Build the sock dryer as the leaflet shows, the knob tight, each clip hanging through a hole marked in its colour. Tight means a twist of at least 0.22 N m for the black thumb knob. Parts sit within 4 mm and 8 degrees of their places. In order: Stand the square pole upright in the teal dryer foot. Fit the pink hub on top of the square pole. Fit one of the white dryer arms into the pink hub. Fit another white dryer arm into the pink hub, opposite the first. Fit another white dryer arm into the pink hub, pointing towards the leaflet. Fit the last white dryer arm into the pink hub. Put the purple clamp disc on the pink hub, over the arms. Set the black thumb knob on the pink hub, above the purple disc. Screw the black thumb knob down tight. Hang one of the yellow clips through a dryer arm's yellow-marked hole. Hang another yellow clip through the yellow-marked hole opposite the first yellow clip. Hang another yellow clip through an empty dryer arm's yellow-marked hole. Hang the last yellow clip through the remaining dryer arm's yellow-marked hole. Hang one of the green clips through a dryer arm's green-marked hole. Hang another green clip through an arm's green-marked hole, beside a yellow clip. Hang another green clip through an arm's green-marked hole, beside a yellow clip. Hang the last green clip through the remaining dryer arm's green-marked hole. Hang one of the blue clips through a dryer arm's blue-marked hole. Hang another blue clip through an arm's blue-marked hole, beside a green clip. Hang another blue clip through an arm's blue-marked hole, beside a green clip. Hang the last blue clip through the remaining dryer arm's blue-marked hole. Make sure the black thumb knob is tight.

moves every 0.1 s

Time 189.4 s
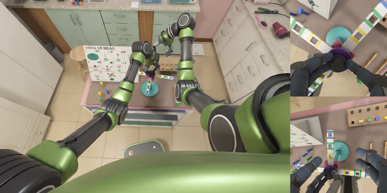C564 R526649404486599506599515492065t500458645i512541647m488541647e551630320 L510668379498600499595502530024t500521645i512482646m488479647e465629293

L500498499500528498500t500501500i500499500m500499500
L500498499500497499500t500503500i500497500m500497500
L499499498500473500500t500504500i500496500m500496500
L498499498500458500500i500496500m500496500
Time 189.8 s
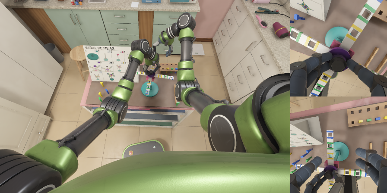C564 R526649404486599506599515492065t500458645i512541647m488541647e551631319 L510668379499600499597501525029t500524645i512479646m488476647e465628294

L498499498501451500500i500496500m500498500
L498499499501449500500i500497500
L499499499501451500500t500496500i500504500m500505499
L500499499501464500500m500506499
